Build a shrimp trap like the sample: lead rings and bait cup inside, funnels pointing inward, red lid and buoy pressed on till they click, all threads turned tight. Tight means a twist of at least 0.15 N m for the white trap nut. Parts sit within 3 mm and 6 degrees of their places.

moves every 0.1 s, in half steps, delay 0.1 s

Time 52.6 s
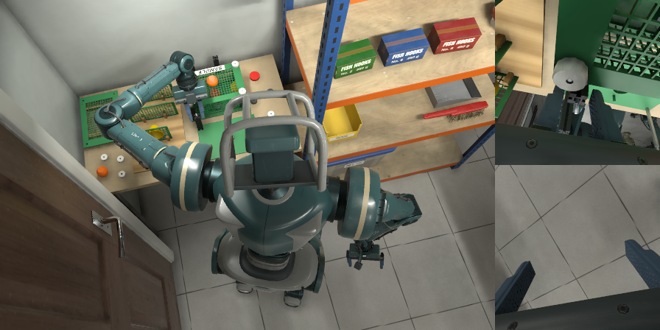C567 R601948324520592466404525511110e606825346 L440831433510589455597501523031e389773399

L499440507501490506504
L496460520503468516500
L494486534507448528500
L493498541507436532500
L494500543509432531500e508488512
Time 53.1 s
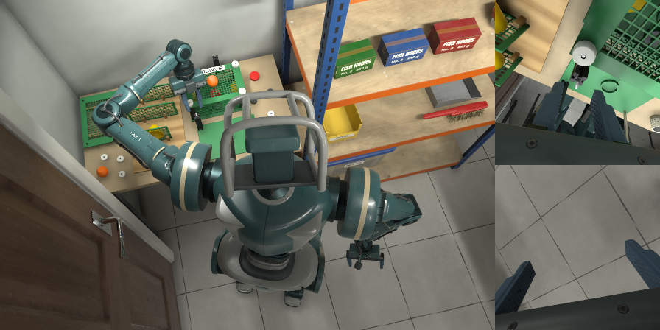C567 R601948324520592466404525511110e606825346 L439823440507592462583515554035e390770400

L494502543510432530500
L494502543511432528500
L492502544512430525500
L492500544512428525500
L493500541513428522500
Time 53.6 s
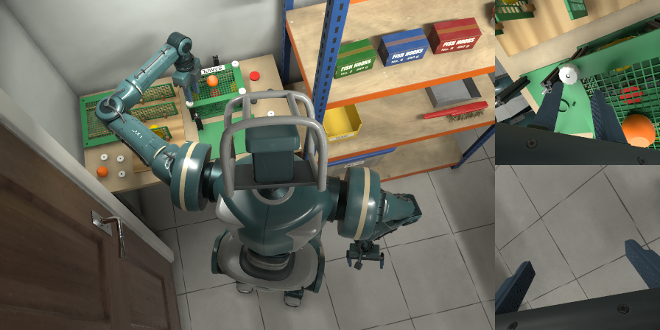C567 R601948324520592466404525511110e606825346 L437823451503597476527522594035e392769403

L494500543514428520500
L494500543513428518500
L492500544514428515500
L492498544515428513500e505490506
L493498541517426512500
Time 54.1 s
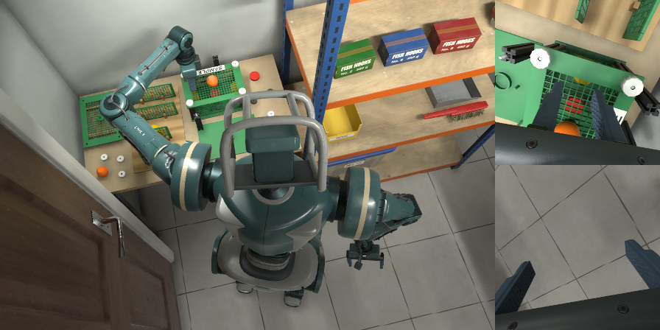C567 R601948324520592466404525511110e606825346 L435823463498599490459509591035e395768406

L493498541518426509500
L492500544517426507500
L492500544518428505500
L494500543519428502500
L493498541521426501500
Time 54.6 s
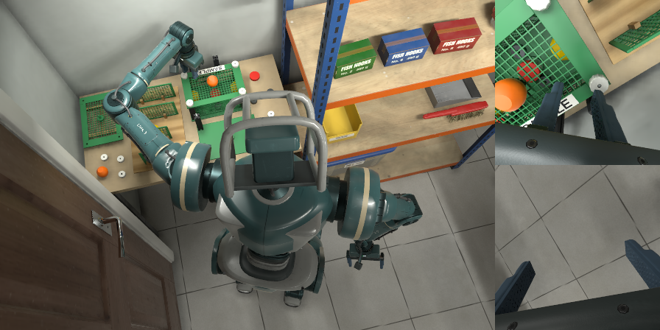C567 R601948324520592466404525511110e606825346 L434823475494600504411493545035e397768408

L492498542520426499500
L494500543521428497500
L494500543522428494500e512500510
L493498541523430493500e508496507
L494502538521434492500
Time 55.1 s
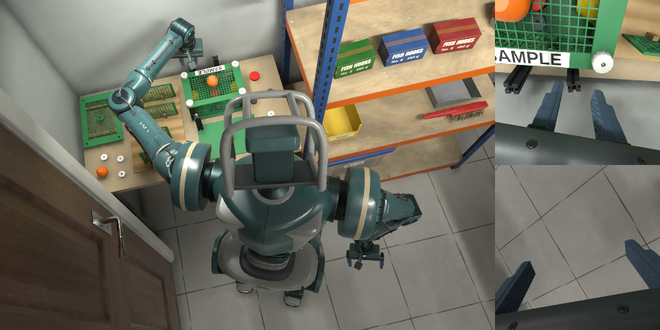C567 R601948324520592466404525511110e605825346 L432823486489598519403494477035e400769411

L495516527514456493500
L497530512507480496500
L499522503
L500508500500498500500
hold
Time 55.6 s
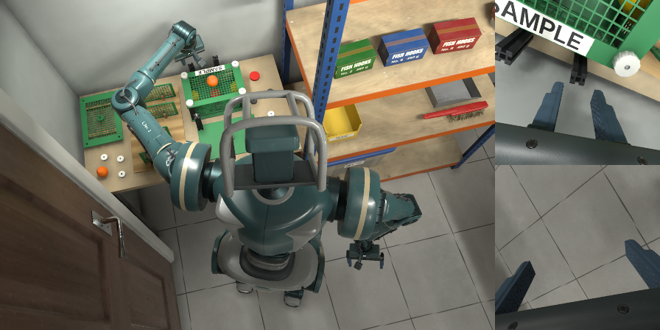C567 R601948324520592466404525511110e606825346 L431827490488597523410499457035e402771412

hold
L500516500
L500534500
L501540502
L500534500
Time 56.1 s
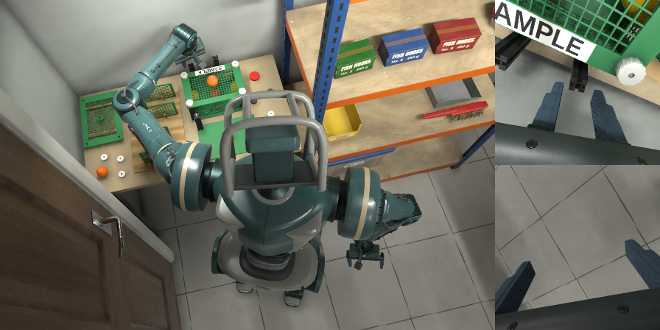C567 R601948324520592466404525511110e606825346 L431833490488597523410499457035e402773412

L502530499
L500528500500502500481
L500518500
hold
hold
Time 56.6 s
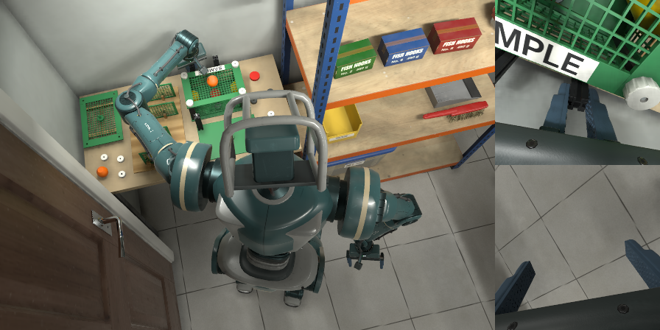C567 R601948324520592466404525511110e606825346 L431838490488597523409499458020e403775412

L500496500500498500490
L500478500500500500490
L500456500500500500490
L500438500
L500430500
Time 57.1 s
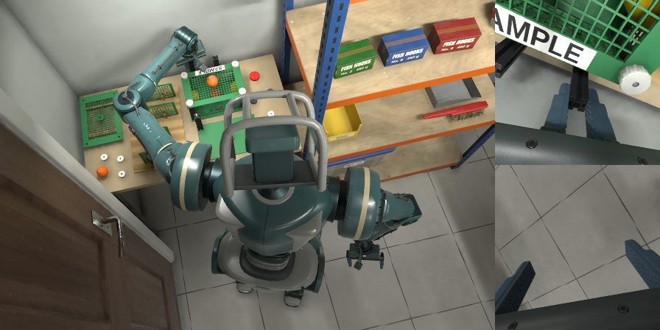C567 R601948324520592466404525511110e606825346 L431830490488597523410499457019e402773411

L500428500e496468500
L500428500
L501428497
L503430496
L513434489500502500500
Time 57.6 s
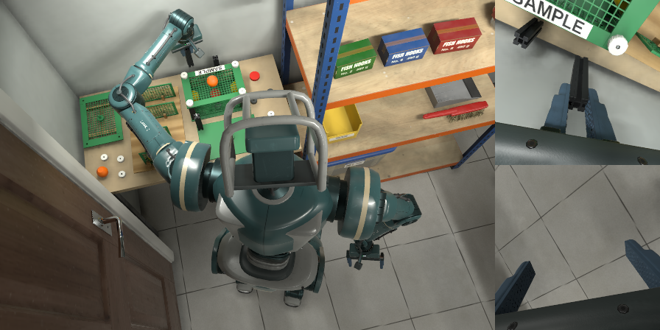C567 R601948324520592466404525511110e606825346 L431810490488597523410499457019e401765412

L529440477500504500500
L552454457500506500500
L575466439500508500500
L587478428498510501500e502492504
L594486423497512499500e509490505
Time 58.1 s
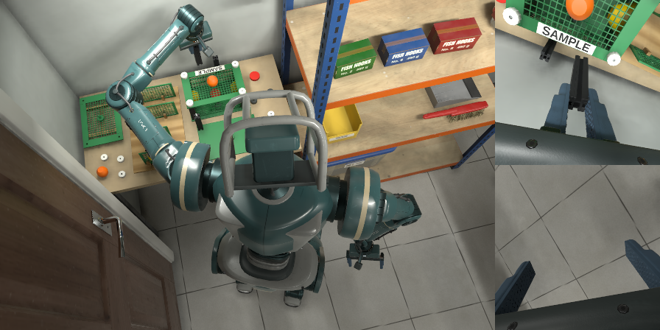C567 R601948324520592466404525511110e606825346 L447799477489596524407499463019e401762412

L595490422499512498500e514490511
L595490422500512500500
L594488423498510501500
L594488423497510499500
L589494427499510498500e545486527
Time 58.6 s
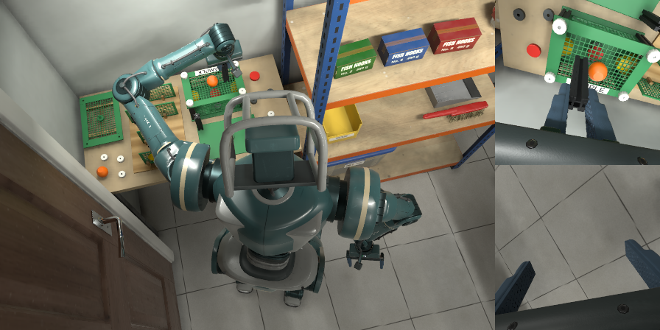C567 R601948324520592466404525511110e606825346 L472795456492597525404499473019e408760417

L579502434500510500500e540474523
L558516454500508500500e533486517
L535530472e523504511
L518540487
L510542493
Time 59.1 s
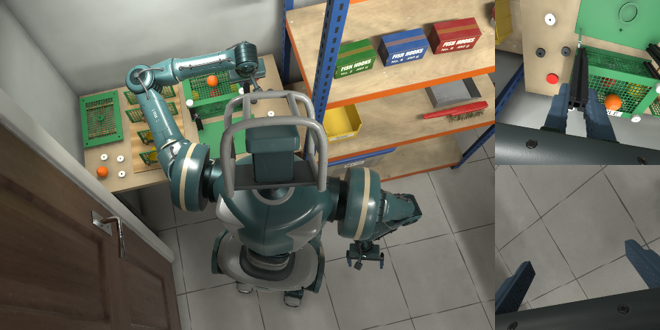C567 R601948324520592466404525511110e606825346 L486801445494597525402499478019e416759421

L505540497500502500500
L502536499
L500522500
hold
hold
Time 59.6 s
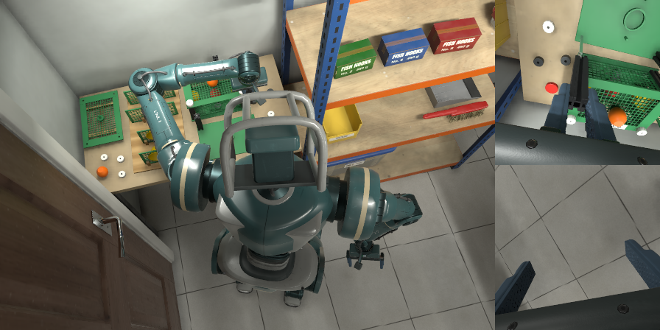C567 R601948324520592466404525511110e606825346 L487808445494597525402499479019e416762421

hold
L499506503500500500506
L499514503499500498500
L501518502
L500518500
L500518500
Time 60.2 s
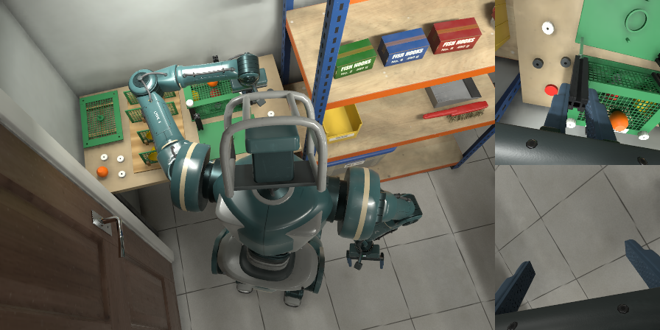C567 R601948324520592466404525511110e606825346 L487811445495597525402500479020e416763421

L500518500
L500516500
L500516500
hold
hold
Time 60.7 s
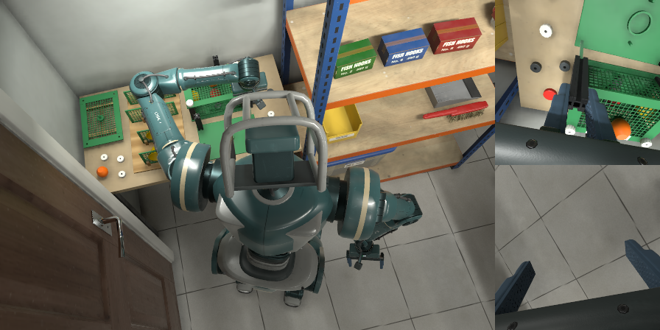C567 R601948324520592466404525511110e606825346 L487816445495597525402500479020e415766421

hold
L500516500
L500534500
L500548500
L500552500
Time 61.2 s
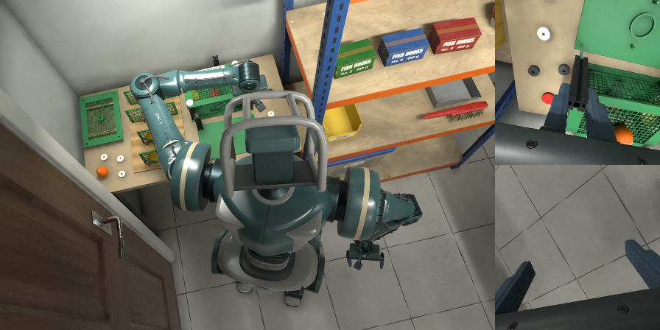C567 R601948324520592466404525511110e606825346 L487822445495597525402500479020e415769421

L501552502
L501550502e504518498
L500542500e504514498
L501530502e502510499
L501524502
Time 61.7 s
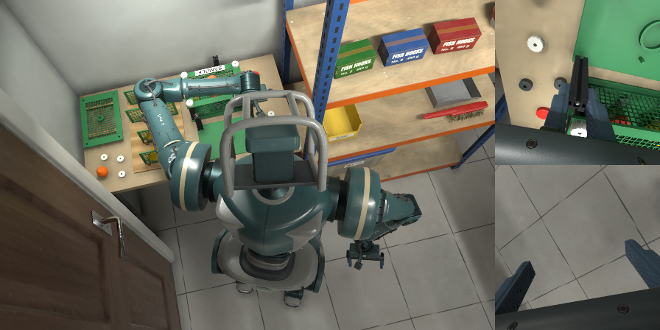C567 R601948324520592466404525511110e606825346 L487834445494597525402500479020e416774420

L501518502
L500510500
hold
L500500500
hold
L500500500500500500511
hold
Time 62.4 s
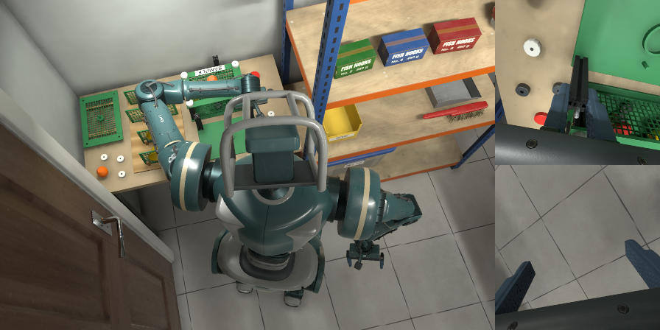C567 R601948324520592466404525511110e606825346 L487836445495597525402500479020e416775420

hold
hold
L500496500
L500480500
L500460500
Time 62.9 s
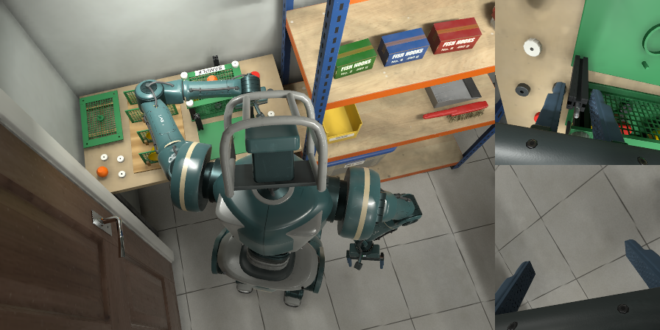C567 R601948324520592466404525511110e606825346 L487836445495597525402500479031e416774420

L499444503
L493440512500500500504
L474458542
L454482574
L443496593e476488487
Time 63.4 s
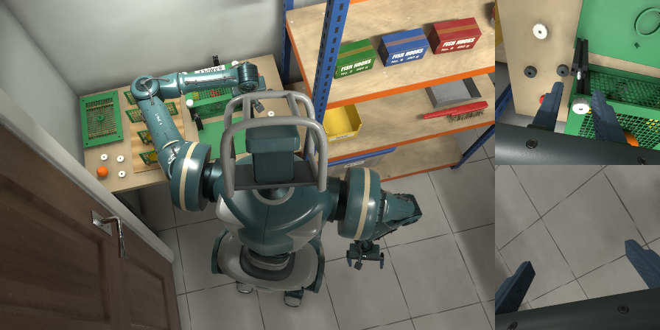C567 R601948324520592466404525511110e606825346 L483823451495597525402500479035e412769419

L439498599e482488491
L438498597500502500500e491494495
L438498597e497496499
L439496599
L441498598
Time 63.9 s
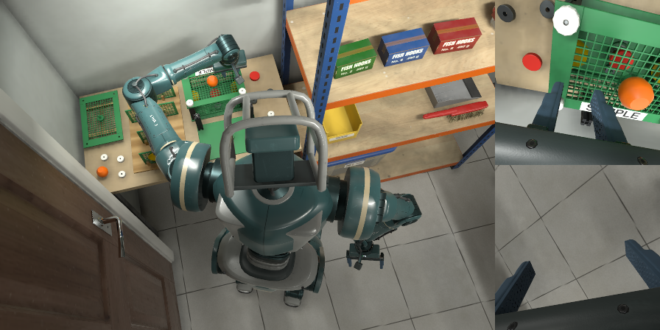C567 R601948324520592466404525511110e606825346 L466823478495597524402500480035e411767418

L443500593503502501500
L449502583
L468516553
L488530526
L497524508500500500500
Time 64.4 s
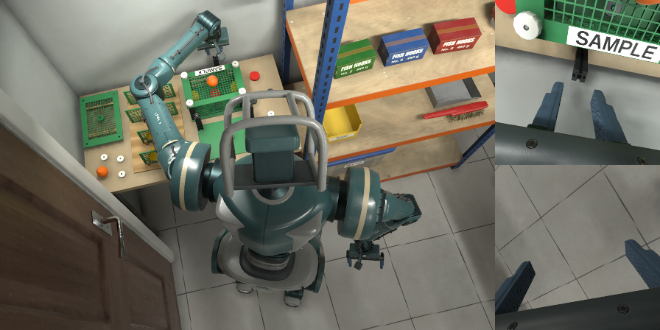C567 R601948324520592466404525511110e606825346 L454825497495597525402500480035e416769421

hold
hold
hold
L502518499
L502534499
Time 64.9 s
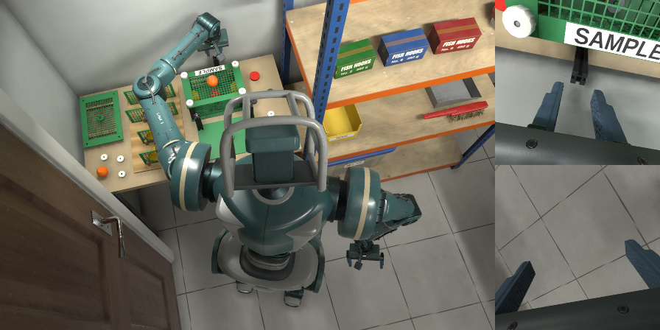C567 R601948324520592466404525511110e606825346 L454827498495597525402500481035e416770421

L500538500
L500534500
L500532500e502506499
L500528500500500500481
L500516500
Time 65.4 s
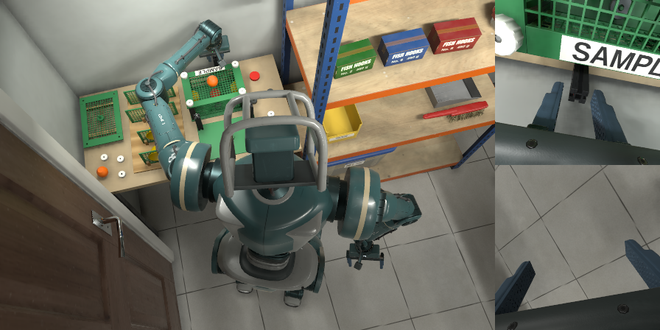C567 R601948324520592466404525511110e606825346 L454837498495597525402500481035e418773421

hold
L500500500
hold
hold
L500496500500500500490
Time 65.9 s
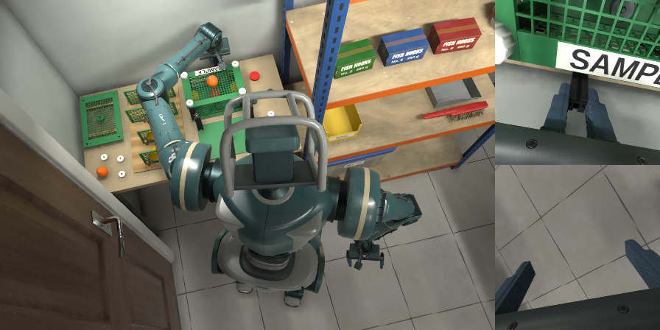C567 R601948324520592466404525511110e606825346 L454838498495597525402500481020e418774421

L500478500500500500490
L500456500500500500490
L500438500
L499430498
L501428497
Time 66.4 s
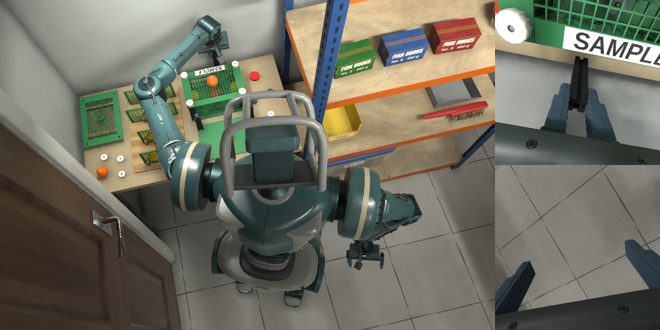C567 R601948324520592466404525511110e606825346 L454826498495597525402500481019e416769421

L501428497
L505432488
L514436473e486468494
L526452443
L539468416
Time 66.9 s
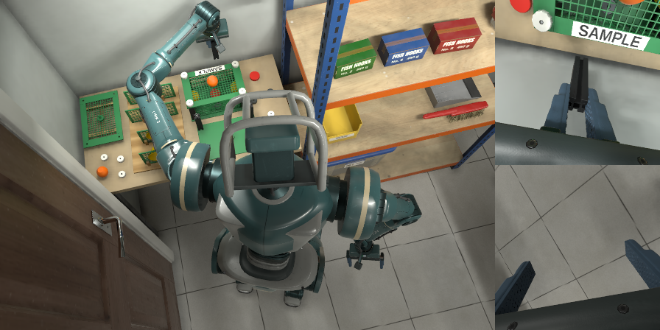C567 R601948324520592466404525511110e605825346 L457809491495597525402500481019e413761420

L548484398
L552490392
L552496388498498501500e483494488
L553498390
L553498390
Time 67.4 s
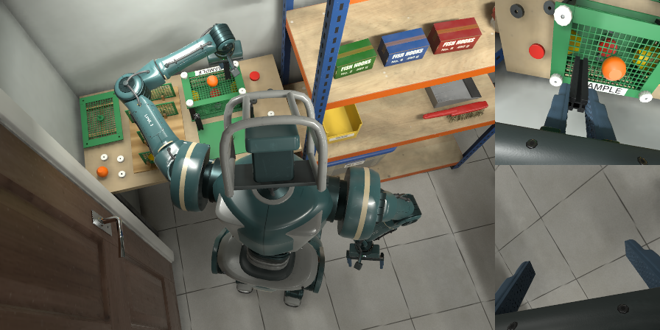C567 R601948324520592466404525511110e606825346 L471806463494597525402499480019e407760416

L555496389
L554496387
L555496389
L555496389498498501500e544486525
L554496391e556474528
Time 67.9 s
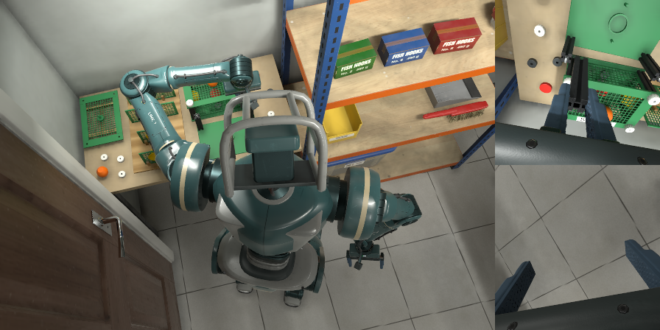C567 R601948324520592466404525511110e606825346 L485804433494597525402500479019e414759420

L547498401e557468526
L538504419e559472520
L525518450e538496515
L512528479
L502522495
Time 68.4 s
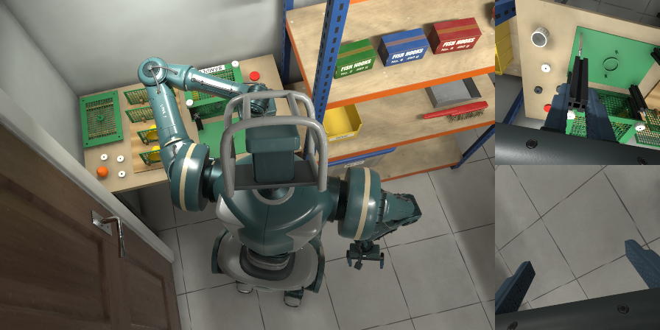C567 R601948324520592466404525511110e606825346 L493807415494597525402499479019e425756425

L500508500
hold
hold
L501506502500498500506
L501514502
L502518499
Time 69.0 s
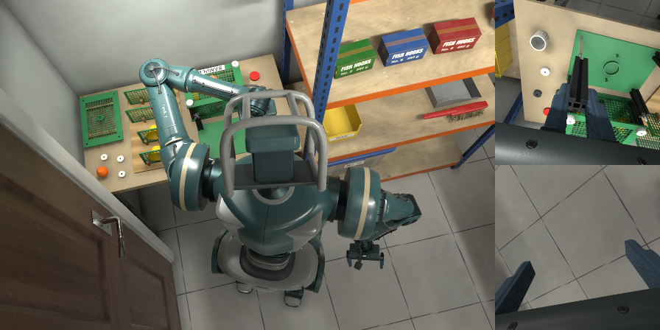C567 R601948324520592466404525511110e605825346 L493809416494597524402499478019e425757425

L502518499501500497500
L500518500
L498520501500500500500
L500518500
L500516500
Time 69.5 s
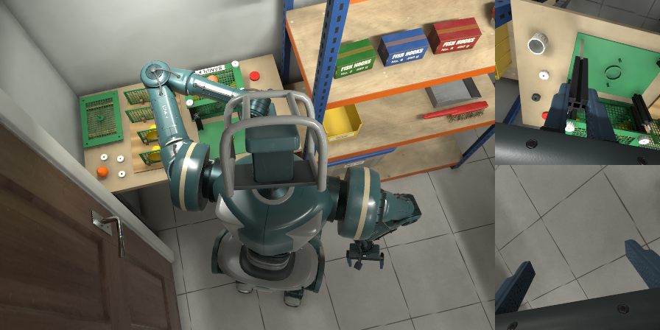C567 R601948324520592466404525511110e605825346 L493814416495597525402500478020e425760425

L500510500
hold
hold
hold
L500516500
L500534500
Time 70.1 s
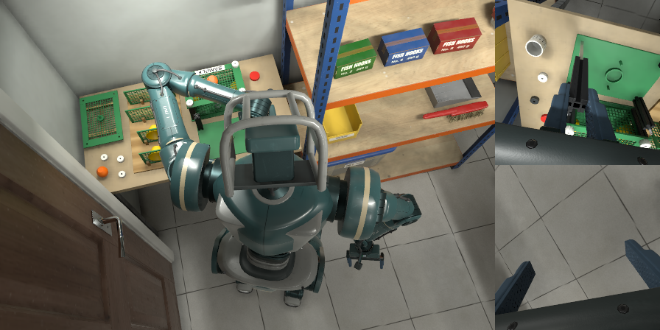C567 R601948324520592466404525511110e606825346 L493816416495597525402500478020e425762425

L501548502
L501552502
L500552500
L500550500
L500540500e502516499
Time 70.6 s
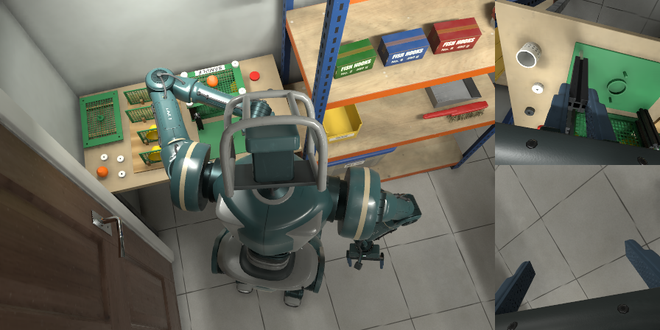C567 R601948324520592466404525511110e606825346 L493829416494597525402500478020e425770425

L502530499
L502524499
L502520499
hold
hold
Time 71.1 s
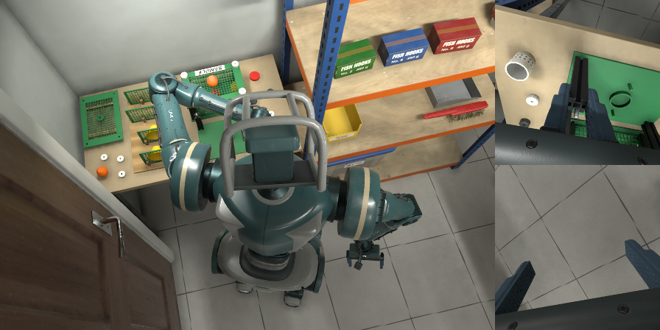C567 R601948324520592466404525511110e606825346 L493836415494597525402500478020e426772424

L502502499500500500511
hold
hold
hold
L498496501
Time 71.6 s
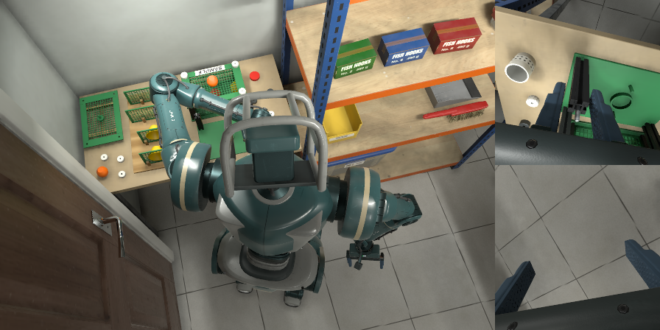C567 R601948324520592466404525511110e606825346 L494837415494597525402500478031e426773425

L500478500
L500458500
L502444504
L503444514497500499511
L509468547493502499500
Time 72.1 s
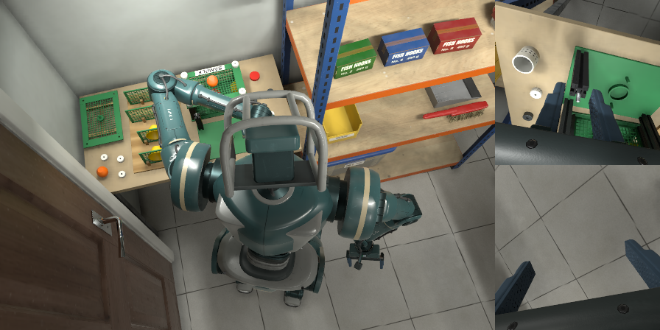C567 R601948324520592466404525511110e606825346 L494827416495597525402500478031e425767425

L515496582488504499500e492490497
L522514603486504498500e503496501
L522518609485504496500
L522518609487504495500
L522516609488504497500
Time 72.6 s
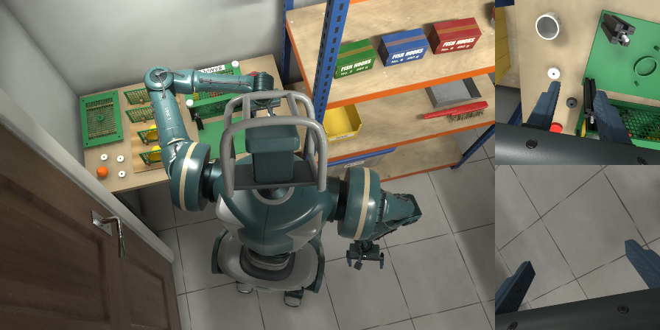C567 R601948324520592466404525511110e606825346 L498827440497599513402499481042e427767425

L525516610488504497500
L525520606487504495500
L520530591489504496500e561512510
L515540571492502497500
L510550544
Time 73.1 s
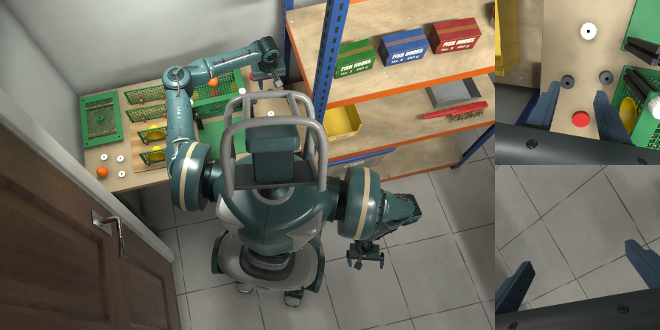C567 R601948324520592466404525511110e605825346 L504834467500600501401500484042e441771428

L507556523498502501500
L503554510500502500500
L501546502
L500526500
hold
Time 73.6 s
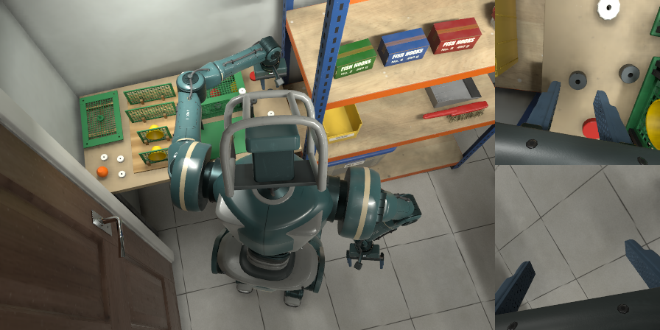C567 R601948324520592466404525511110e605825346 L505847471500600499401500485042e446777427

hold
hold
L499520498
L499536498
L499540498
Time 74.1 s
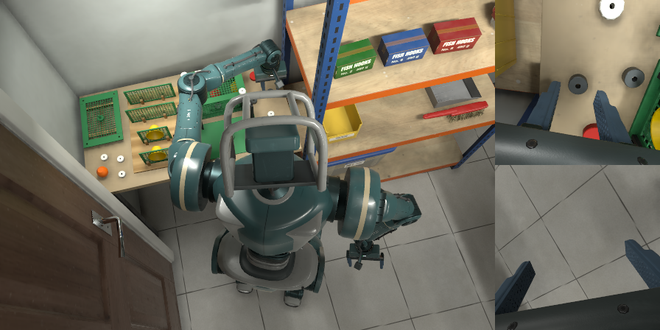C567 R601948324520592466404525511110e605825346 L505851471500600499401500485042e447779427

L500530500
L500518500
L500506500500500500480
L500500500
L500500500
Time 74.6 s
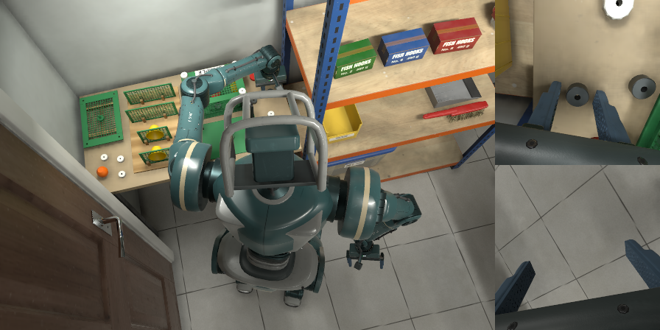C567 R601948324520592466404525511110e605825346 L505855471500600499401500485031e448782427

hold
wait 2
L500496500500500500490
L500478500500500500490
L500456500500500500490e490472507
L500440500
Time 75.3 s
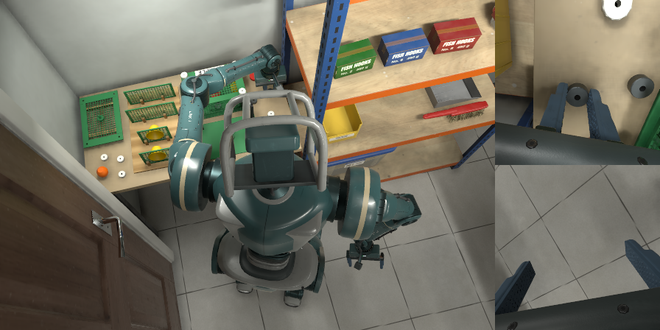C567 R601948324520592466404525511110e606825346 L505852471500600500401500485025e447779427

L500432500
L500428500
L499430498
L499430498
L498430496
